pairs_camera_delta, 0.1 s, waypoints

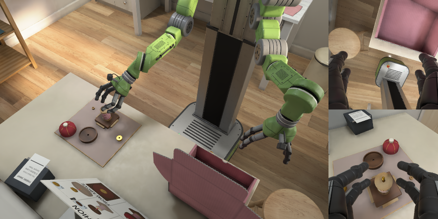R -264 -22 1121, -69 69 19, -52 -66 54, 52, tips 18 -34 146, 18 34 146, -18 34 147, -18 -34 146. L 336 134 866, -13 67 73, -94 -31 12, 126, tips 18 74 147, 18 -74 147, -18 -74 147, -18 74 147. Base. Camera 974, -1 -63 -78

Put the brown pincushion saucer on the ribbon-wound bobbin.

R: position x=-11 y=+7 z=-11 grip=+7 thumb thumb_x=+0 thumb_y=-5 thumb_z=+0 index index_x=+0 index_y=+5 index_z=+0 middle middle_x=+0 middle_y=+5 middle_z=+0 ring ring_x=+0 ring_y=-5 ring_z=+0 | L: position x=+0 y=+0 z=+0 rotation rx=-0.1 ry=+0.0 rz=+0.0 | base forward=+0 left=+0 turn_left=+0.0
